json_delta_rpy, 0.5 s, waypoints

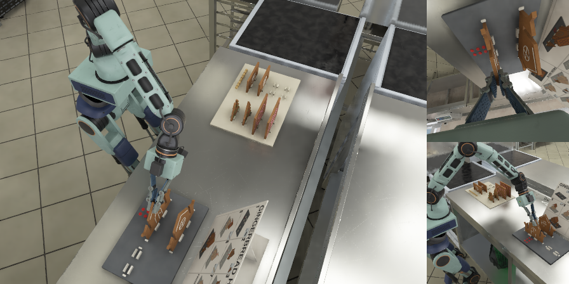R 455 -424 131, -1 -59 -81, 100 0 -1, 7. Base. Camera 804 -742 1092, -24 52 -82, 91 42 0

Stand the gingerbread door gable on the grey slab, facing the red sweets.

{"arm": {"position": {"x": 0.1, "y": 0.0, "z": -4.0}, "rotation": {"roll": -0.3, "pitch": 0.0, "yaw": 0.0}, "grip": 0.20}, "base": {"forward": -0.2, "left": -0.2, "turn_left": 0.0}}
